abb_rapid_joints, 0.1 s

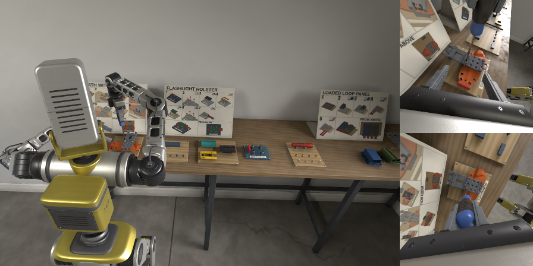R joints 107 -1 -91 57 -75 98 116, 499 34 192, 0 0 -100, -84 -54 0, 29. L joints 45 49 -43 105 -84 60 -37, 477 104 87, 23 -79 -57, -96 -28 0, 80. Torso joints 382. Base. Camera -571 -389 916, 80 0 -60, 3 -100 4
T_ROB_R: MoveAbsJ [107.2,-0.7,-91.4,57.0,-74.5,98.0,116.1], vmax, fine, tool0;
T_ROB_R: g_MoveTo 28.9;
T_ROB_L: MoveAbsJ [45.3,48.7,-42.5,105.4,-84.0,60.0,-37.0], vmax, fine, tool0;
T_ROB_L: g_MoveTo 79.6;
Set_torso [382.3];
Set_base [0.0,0.0,0.0];

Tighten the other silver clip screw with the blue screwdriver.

T_ROB_R: MoveAbsJ [106.5,-0.2,-89.7,58.5,-76.3,98.6,89.0], vmax, fine, tool0;
T_ROB_R: g_MoveTo 20.2;
